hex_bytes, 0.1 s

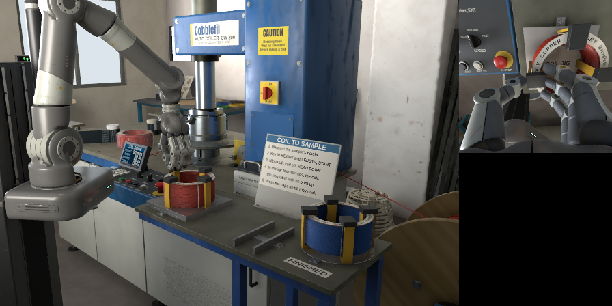R -196 359 1382, 1 100 -2, 66 -3 -75, 35, tips 0 -29 176, 30 23 177, 0 30 179, -30 23 177. Base. Camera 496, 0 23 97, 100 1 0

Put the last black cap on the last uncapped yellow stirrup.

8017FD82380A7F680FDCE800800800800800800800800800800800800800800800
